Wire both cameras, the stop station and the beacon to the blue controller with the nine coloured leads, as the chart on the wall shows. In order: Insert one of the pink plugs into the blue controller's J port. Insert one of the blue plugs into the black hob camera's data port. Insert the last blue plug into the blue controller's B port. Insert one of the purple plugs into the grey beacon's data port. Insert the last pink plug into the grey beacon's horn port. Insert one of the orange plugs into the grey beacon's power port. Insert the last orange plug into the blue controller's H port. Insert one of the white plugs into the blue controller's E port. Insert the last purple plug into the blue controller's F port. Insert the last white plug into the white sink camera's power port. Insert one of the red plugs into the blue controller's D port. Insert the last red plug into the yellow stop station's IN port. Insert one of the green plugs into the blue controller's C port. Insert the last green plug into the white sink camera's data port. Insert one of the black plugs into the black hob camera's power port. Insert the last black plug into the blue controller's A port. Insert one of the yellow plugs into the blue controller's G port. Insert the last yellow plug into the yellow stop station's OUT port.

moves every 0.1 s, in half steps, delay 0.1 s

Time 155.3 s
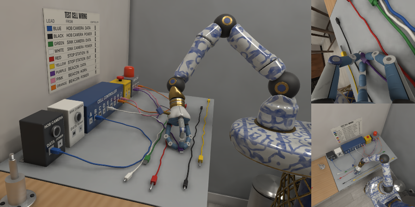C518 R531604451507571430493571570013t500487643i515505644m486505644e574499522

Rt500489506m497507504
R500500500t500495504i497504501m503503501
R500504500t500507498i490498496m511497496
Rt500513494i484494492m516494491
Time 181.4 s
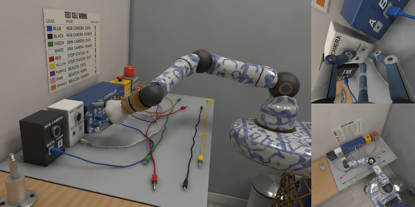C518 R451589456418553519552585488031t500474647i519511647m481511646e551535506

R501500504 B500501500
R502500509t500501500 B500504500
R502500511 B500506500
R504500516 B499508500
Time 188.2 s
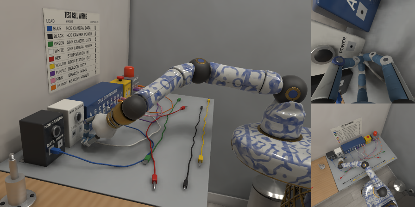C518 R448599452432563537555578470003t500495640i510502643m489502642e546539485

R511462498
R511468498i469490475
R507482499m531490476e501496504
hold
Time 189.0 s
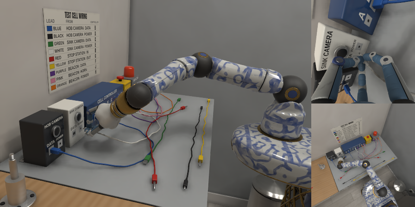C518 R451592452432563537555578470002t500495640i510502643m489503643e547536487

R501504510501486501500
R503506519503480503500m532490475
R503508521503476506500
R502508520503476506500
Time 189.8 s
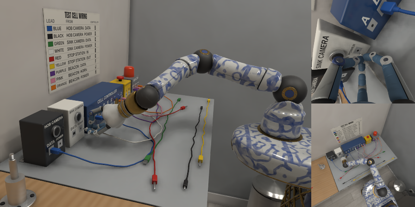C518 R450594457421558521556581486002t500495640i510502643m489503643e552534501

hold
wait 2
R499500501
R496500504t500510494m533490474
R494500503
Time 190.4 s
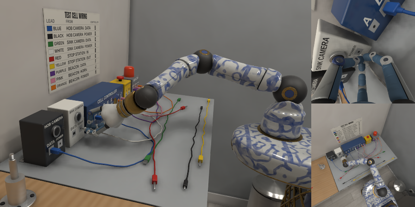C518 R449594457421558521556582486002t500495640i510502643m489503643e552535501

R494500503
R493500501
R494500503i467491472m533490473
R494500503
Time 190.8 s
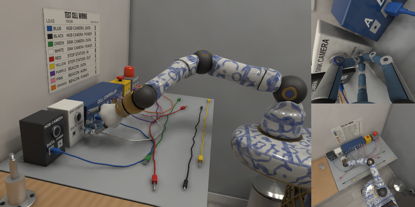C518 R448594458421558520556582486002t500495640i510502643m489503643e551535501

hold
Rt500509494i466490472
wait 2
R493500504
R487500504
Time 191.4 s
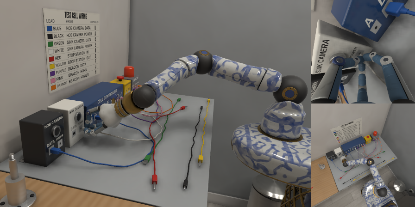C518 R447594458421558520556582486002t500495640i510502643m489503643e551535501

R486498505t500508495
R486498505i466490472
R486502505
R486506505500500500500i467491473
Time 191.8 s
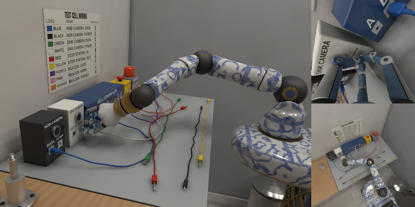C518 R446594458421558520557581486002t500495640i510503643m489503643e551535500

R484504506t500507496m534490473
R487502504i466490471m534490472
Rm534490473
Ri466491472m533490473
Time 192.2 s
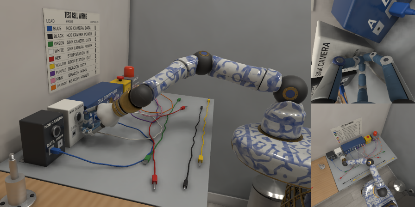C518 R445594458421558520557581486002t500496640i510503643m489503643e551536500

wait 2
R497502503
R503502500t500505497i474489480m525489481
R503500500t500502499i490498495m510497495
R503498500t500501499i499500500m501500500
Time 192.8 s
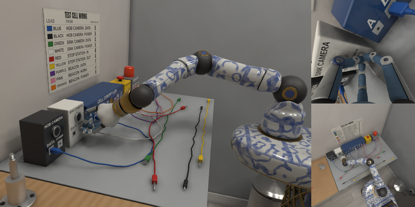C518 R446594458421558520556581486003t500494640i510502643m489503643e551535500

R504494499i499501500m501501500
R510488499t500501499i499500500m501500500
R519482497t500499500i500500499m501500499
R527476494t500496500i502502499m499502499
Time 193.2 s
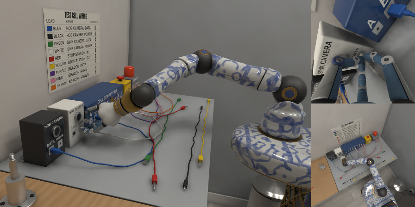C518 R447593458421558520556581486005t500495640i512503644m486504644e551534500

R531476493t500496501i503502500
R530478491t500491504i505505502m496504502e508486512
R519486494t500490505i505505503m496504503
Rt500490505i504505503m496504503
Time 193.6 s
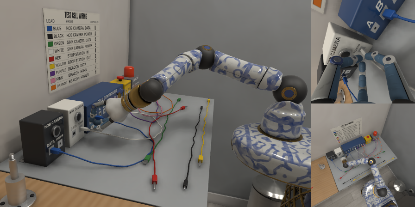C518 R454588456421558520556581486017t500486643i516507645m484507645e554530503

Rt500493503i503503502m497503502
Rt500495502i502502501m498503501
R503498500t500495501i503502500m497503501
R515492492500490500500t500493500i506504500m494504500
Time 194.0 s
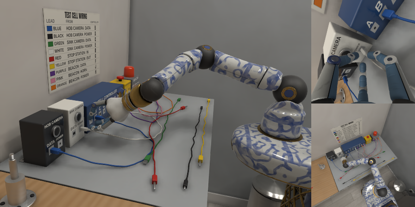C518 R454588456421558520557581486026t500479646i518510647m482510646e554530503

R528484480500476500500t500494500
R542484469499464499500
R549488461500454497500
R552492456500446497500
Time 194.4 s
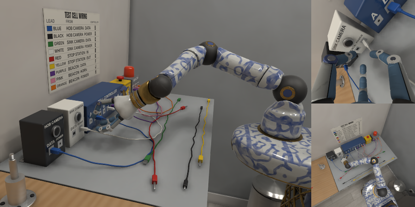C518 R460585450419559504559581498039t500473646i524514647m476514646e557527509

R555498453499442496500
R555502450499442496500e532490541
R555504450499442496500e527486530
R553504449502440496500e524468511
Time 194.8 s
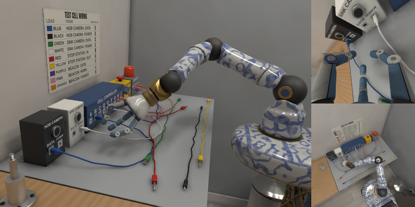C518 R472585439425561472557580522040t500472646i524514647m476514646e564523518

R552504450502442496500
R547506454500448497500e512444475
R540504461500454497500e505474487
R537502464500456497500e493548525
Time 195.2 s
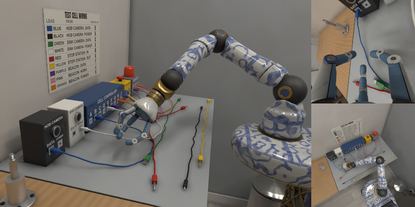C518 R484586427445563445544578545040t500472646i524514647m476514646e568514517

R543504455500450497500e482610546
R549506450500444497500e477638540
R552506447501440499500e471624510
R551510449501442499500
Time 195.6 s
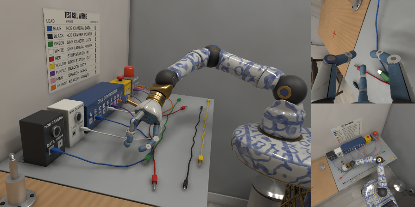C518 R495587416471565429524576560040t500472646i524514647m476514646e564537523

R545518454501446499500
R537526461501454499500
R527532470500464497500
R518532481499476499500
